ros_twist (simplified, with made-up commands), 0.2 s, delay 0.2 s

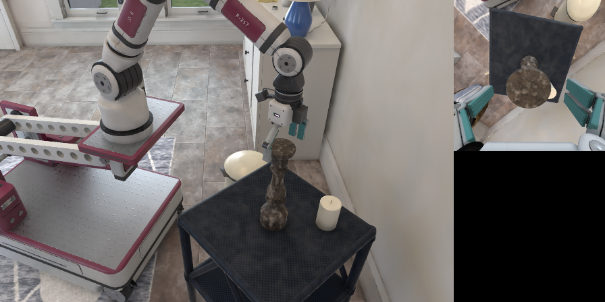R 889 -70 796, 0 0 -100, 35 94 0, 120. Camera 1019 -793 1365, -28 73 -62, 93 36 -1

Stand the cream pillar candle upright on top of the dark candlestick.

twist: {linear: {x: 0.144, y: 0.055, z: 0.056}, angular: {x: -0.07, y: -0.08, z: -0.35}}
gripper: {position: 0.120}
